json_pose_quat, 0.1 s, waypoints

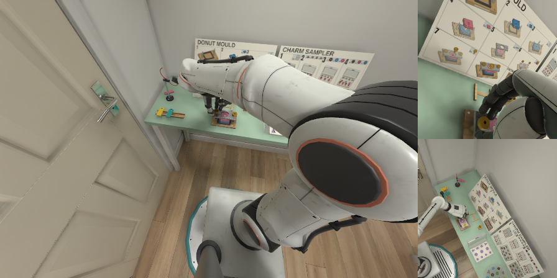R 526 200 77, -2 -9 -100, 89 -46 2, 31, tips 21 40 177, 34 92 178, 9 92 178, -14 57 92, -31 56 84. Base. Camera 11 167 584, 55 7 -83, 13 -99 0
{"arm": {"position": [0.526, 0.200, 0.077], "rotation": [0.034, 0.854, 0.519, -0.034], "gripper": 0.031, "thumb": [0.021, 0.040, 0.177], "index": [0.034, 0.092, 0.178], "middle": [0.009, 0.092, 0.178], "ring": [-0.014, 0.057, 0.092], "little": [-0.031, 0.056, 0.084]}, "base": [0.000, 0.000, 0.000]}

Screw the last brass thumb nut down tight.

{"arm": {"position": [0.528, 0.197, 0.077], "rotation": [0.004, 0.855, 0.519, 0.000], "ring": [-0.014, 0.057, 0.093], "little": [-0.030, 0.056, 0.084]}}
